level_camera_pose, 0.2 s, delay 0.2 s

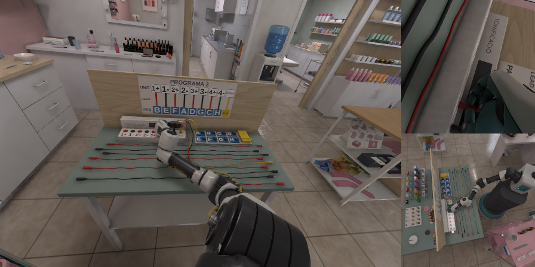R -125 519 697, 32 42 85, -93 -5 37, 0, tips 14 38 105, 18 57 108, 7 45 62, -10 43 56, -22 42 51. Base. Head -62 34. Camera 574, 7 60 79, 99 -11 0
R469630424532542585407495537000t500500500i500500500m500500500r500500500l500500500 B500500500 E500500

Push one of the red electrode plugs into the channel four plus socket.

R469633424532544584408495538000t505521484i506477482l500500499
